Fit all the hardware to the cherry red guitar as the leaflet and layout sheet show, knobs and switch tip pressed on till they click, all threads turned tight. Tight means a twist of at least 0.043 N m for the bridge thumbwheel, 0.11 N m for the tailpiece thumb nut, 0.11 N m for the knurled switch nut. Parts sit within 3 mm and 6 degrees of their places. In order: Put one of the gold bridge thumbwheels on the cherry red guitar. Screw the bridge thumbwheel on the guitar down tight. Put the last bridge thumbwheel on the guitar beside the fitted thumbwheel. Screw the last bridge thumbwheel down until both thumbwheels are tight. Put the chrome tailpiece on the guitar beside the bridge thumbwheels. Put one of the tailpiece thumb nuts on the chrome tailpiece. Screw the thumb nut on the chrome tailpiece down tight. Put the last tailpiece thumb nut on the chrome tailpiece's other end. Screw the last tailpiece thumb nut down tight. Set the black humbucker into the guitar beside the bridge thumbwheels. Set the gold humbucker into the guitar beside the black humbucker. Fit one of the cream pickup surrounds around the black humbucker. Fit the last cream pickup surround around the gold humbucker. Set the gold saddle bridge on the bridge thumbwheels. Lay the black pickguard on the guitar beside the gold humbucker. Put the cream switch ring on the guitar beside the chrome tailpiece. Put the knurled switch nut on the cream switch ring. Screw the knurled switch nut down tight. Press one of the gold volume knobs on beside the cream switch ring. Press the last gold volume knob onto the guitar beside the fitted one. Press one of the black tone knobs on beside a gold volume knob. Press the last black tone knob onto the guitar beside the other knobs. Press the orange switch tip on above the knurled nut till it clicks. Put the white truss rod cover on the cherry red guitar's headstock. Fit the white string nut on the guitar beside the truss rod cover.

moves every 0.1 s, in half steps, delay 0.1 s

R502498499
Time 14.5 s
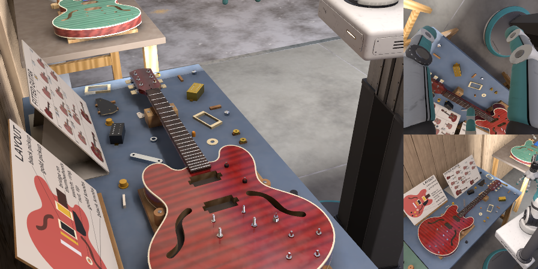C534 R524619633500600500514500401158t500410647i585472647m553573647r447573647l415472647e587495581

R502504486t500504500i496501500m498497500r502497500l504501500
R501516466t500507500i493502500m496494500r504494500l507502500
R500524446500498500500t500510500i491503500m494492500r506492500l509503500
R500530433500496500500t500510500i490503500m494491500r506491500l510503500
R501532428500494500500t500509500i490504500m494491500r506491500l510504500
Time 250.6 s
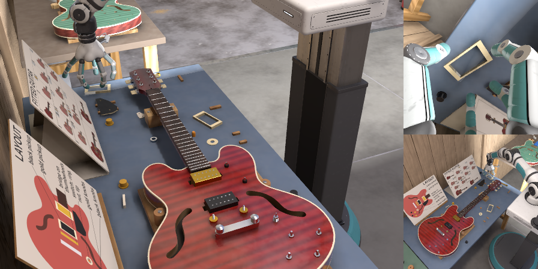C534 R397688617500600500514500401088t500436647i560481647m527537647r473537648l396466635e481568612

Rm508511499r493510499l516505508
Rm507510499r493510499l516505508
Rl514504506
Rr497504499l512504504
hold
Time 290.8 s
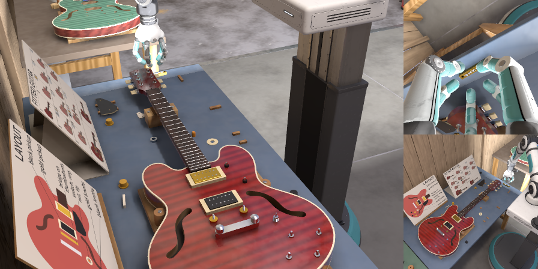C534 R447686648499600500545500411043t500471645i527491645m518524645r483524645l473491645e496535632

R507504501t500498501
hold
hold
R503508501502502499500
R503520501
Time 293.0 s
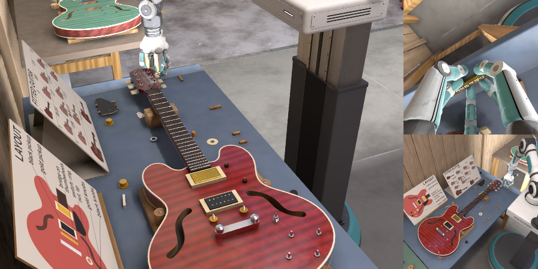C534 R449697648500600500544500410029t500480647i521492647m514519648r486519648l480493647e492543634

Rt500504500i495503499l506503499
Rt500504500i495503499l506503499
Rt500505500i495503500l506503500
Rt500505500i495503499
Rt500505500i495503499l506503499
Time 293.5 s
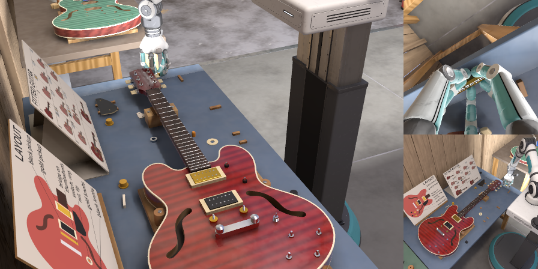C534 R449697648500600500544500410026t500487646i515494647m514520647r486521647l486494647e492543634

Rt500505500i494503499l507504499
Rt500506499i494503499l508504500
Rt500506499i493503499l509504501
Ri491504501
Rt500504498i490504500m499497499r501496499l508503498
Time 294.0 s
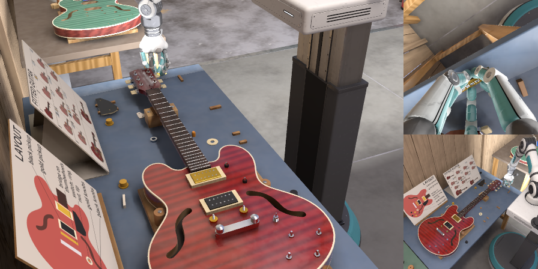C534 R448697649499600500544501410025t500491648i512495649m514521647r486522647l490496650e492543634

Rt500507495i491504493m497494497r503493497l509504493
Rt500507495
Ri494503492l509504493
Rt500505496i494503494l508504494
Rt500505497
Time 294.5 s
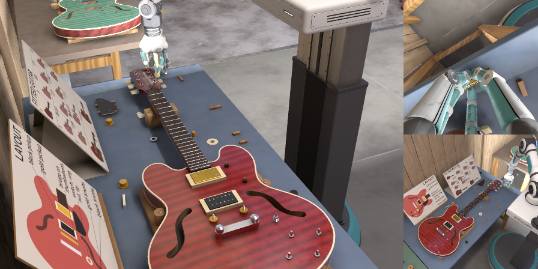C534 R448697649499600501544501410024t500492647i511496648m514521647r487522647l491497650e492543633

Rt500504497i494503496l507504495
hold
Rl507505496
hold
Ri495503497l506505497
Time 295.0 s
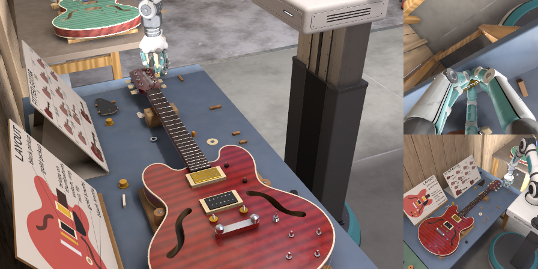C534 R449697649499600501544501410024t500491646i511496648m514521647r487522647l491497649e492543634

hold
hold
Rt500503497i495504496l506506496
Rl505506496
hold
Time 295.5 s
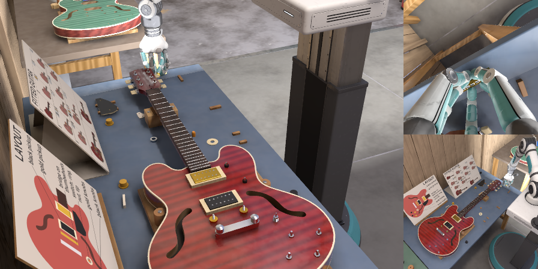C534 R449697649499600500544501410024t500491646i511496648m514521647r487522647l491497649e492543634

Ri496504497l505506497
hold
Rl504506497
Rt500503498
hold
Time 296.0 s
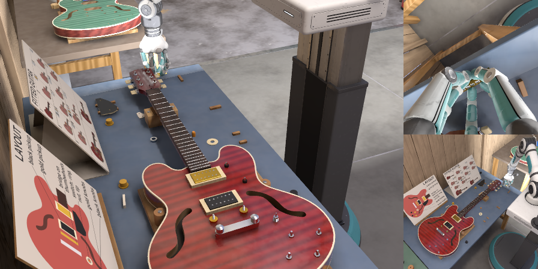C534 R449697649499600500544501410024t500491645i511496647m514521647r487522647l491497649e492543634

hold
Rl504507497
hold
R506490499t500502498i497504497
R505470497l503507497
R503438492
R505412484l503507498
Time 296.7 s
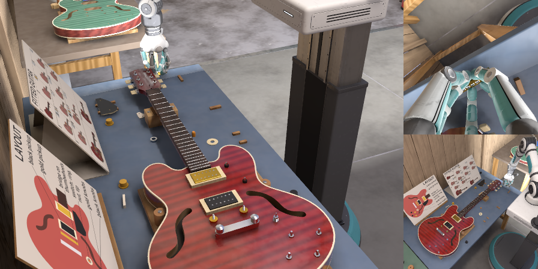C534 R449695648500600500544500410025t500491645i511496647m514521647r487522647l490498649e493541633

R512404458
R522410428
R527428403i497505498
R531448388499502498500
R532466381
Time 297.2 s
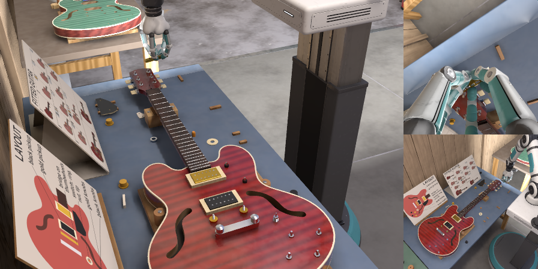C534 R453673634499600501544501410025t500490644i511496647m514521647r487522647l490498649e503521623

R533478380500502500500
R535486379500502500500
R534492377498502501500
R534496377498502501500
R535498379
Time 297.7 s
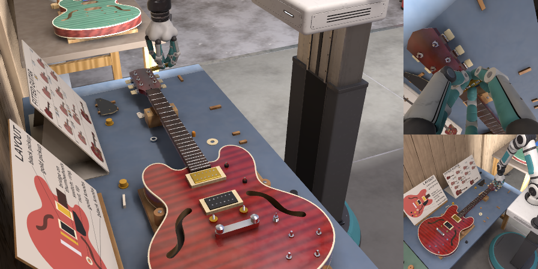C534 R462667602499600501542502409025t500490644i511497647m514522647r487522647l490498649e509513604

R533498378497504499500
R533498378
R533500378498502501500
R533500378498502501500
R533500378
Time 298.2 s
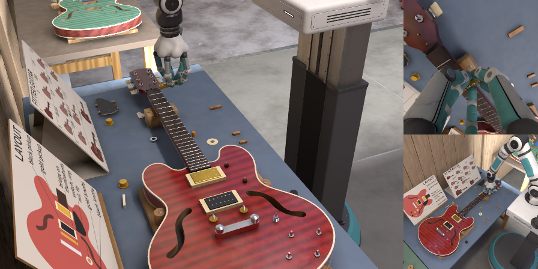C534 R472667570499600501540502408025t500491644i511497647m514522647r487522647l490498649e514513585

R533498378498502501500
R533500378
R533500378499502498500
R533500380499504498500
R533498380
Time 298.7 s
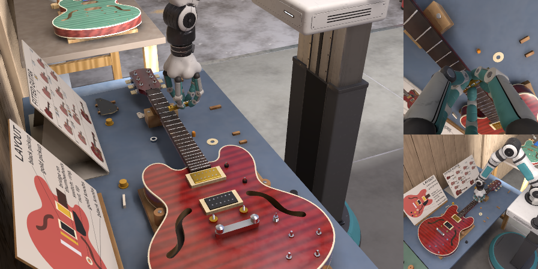C534 R481667537499600502538502408025t500491644i511497647m514522647r487522647l490498649e520516568

R533498380498502501500
R533498380
R533498378498502501500
R533498380
R532498381497502499500
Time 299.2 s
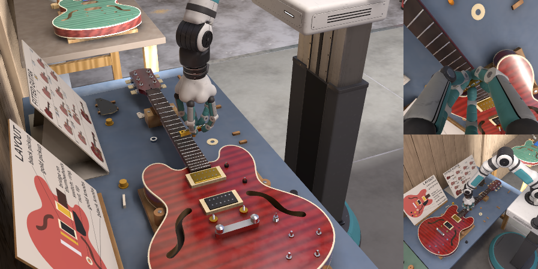C534 R490667504498600502536503407025t500491644i511497647m514522647r487522647l490498649e528523552

R532498381497504499500
R533500380
R533500380498502501500
R533502380
R533504380
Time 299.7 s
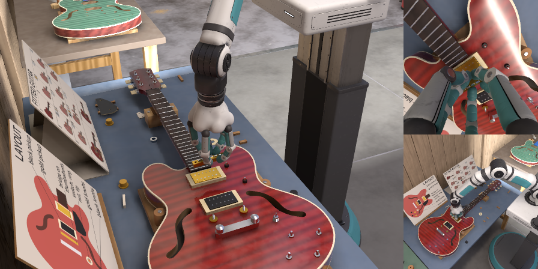C534 R499668472498600502534503406025t500491644i511497647m514522647r487522647l490498649e534536538

R533510387
R529514398498502501500
R522520424
R513524455
R505518484
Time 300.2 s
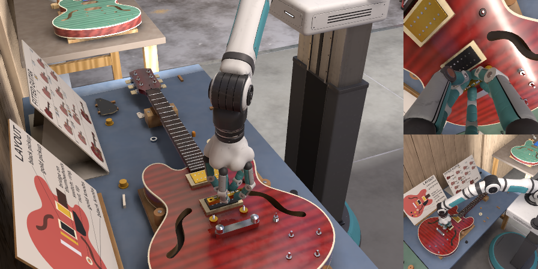C534 R508672443498600503533503406025t500491644i511497647m514522647r487522647l490498649e539558526

R503506496
R501498502
hold
hold
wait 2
R501496506
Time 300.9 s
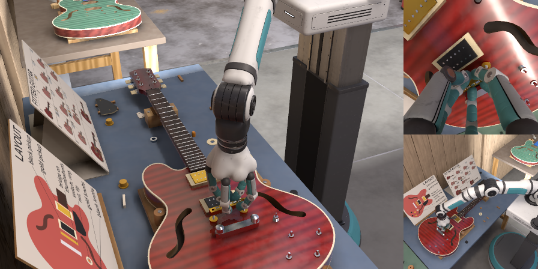C534 R508674441498600502533502406025t500491644i511497647m514522647r487522647l490498649e540563525

hold
R500496504
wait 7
Ri498505498
hold
hold
hold
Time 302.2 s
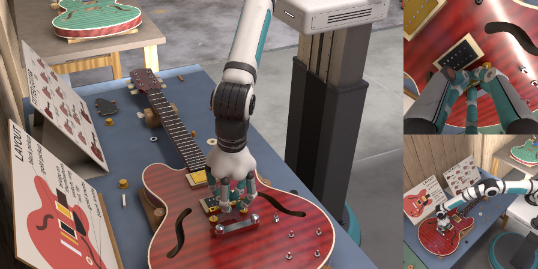C534 R508674441498600502533502406025t500491644i511497647m514522647r487522647l490498649e540562525

hold
hold
hold
hold
hold
hold
hold
hold
Ri497505498
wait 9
R504500504
R506504504501500502500
R505506502
R504506503503500501500
R502506504
